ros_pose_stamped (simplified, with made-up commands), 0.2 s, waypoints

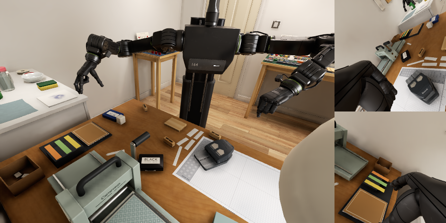R 368 -534 220, 11 18 -98, 80 -60 -2, 81, tips 13 -11 103, 20 89 104, 6 90 105, -8 34 56, -18 33 50. L 479 161 213, 8 -18 -98, -40 89 -20, 0, tips 18 -37 68, 14 -40 105, 5 -37 63, -9 -34 56, -19 -32 50. Base. Camera 999 -152 520, -85 -5 -53, -8 100 4
right_pose: {position: {x: 0.3680, y: -0.5337, z: 0.2196}, orientation: {x: -0.889, y: -0.445, z: -0.091, w: 0.057}}
right_gripper: {position: 0.0806}
right_thumb: {thumb_x: 0.0127, thumb_y: -0.0106, thumb_z: 0.1032}
right_index: {index_x: 0.0197, index_y: 0.0890, index_z: 0.1043}
right_middle: {middle_x: 0.0055, middle_y: 0.0897, middle_z: 0.1053}
right_ring: {ring_x: -0.0084, ring_y: 0.0336, ring_z: 0.0559}
right_little: {little_x: -0.0180, little_y: 0.0329, little_z: 0.0503}
left_pose: {position: {x: 0.4790, y: 0.1610, z: 0.2132}, orientation: {x: -0.210, y: 0.973, z: -0.096, w: 0.023}}
left_gripper: {position: 0.0000}
left_thumb: {thumb_x: 0.0181, thumb_y: -0.0373, thumb_z: 0.0676}
left_index: {index_x: 0.0144, index_y: -0.0404, index_z: 0.1047}
left_middle: {middle_x: 0.0052, middle_y: -0.0367, middle_z: 0.0627}
left_ring: {ring_x: -0.0087, ring_y: -0.0340, ring_z: 0.0555}
left_little: {little_x: -0.0188, little_y: -0.0325, little_z: 0.0501}
base: {forward: 0.0000, left: 0.0000, turn_left: 0.000}

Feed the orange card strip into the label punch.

right_pose: {position: {x: 0.3684, y: -0.5332, z: 0.2198}, orientation: {x: -0.888, y: -0.448, z: -0.090, w: 0.053}}
right_thumb: {thumb_x: 0.0125, thumb_y: -0.0103, thumb_z: 0.1033}
right_index: {index_x: 0.0197, index_y: 0.0890, index_z: 0.1042}
right_middle: {middle_x: 0.0056, middle_y: 0.0897, middle_z: 0.1053}
right_ring: {ring_x: -0.0087, ring_y: 0.0335, ring_z: 0.0559}
right_little: {little_x: -0.0173, little_y: 0.0328, little_z: 0.0507}
left_pose: {position: {x: 0.4794, y: 0.1616, z: 0.2128}, orientation: {x: -0.210, y: 0.973, z: -0.097, w: 0.022}}
left_thumb: {thumb_x: 0.0189, thumb_y: -0.0381, thumb_z: 0.0684}
left_index: {index_x: 0.0143, index_y: -0.0403, index_z: 0.1049}
left_middle: {middle_x: 0.0049, middle_y: -0.0366, middle_z: 0.0631}
left_ring: {ring_x: -0.0086, ring_y: -0.0339, ring_z: 0.0564}
left_little: {little_x: -0.0191, little_y: -0.0325, little_z: 0.0506}
base: {forward: -0.0131, left: -0.0377, turn_left: 0.084}
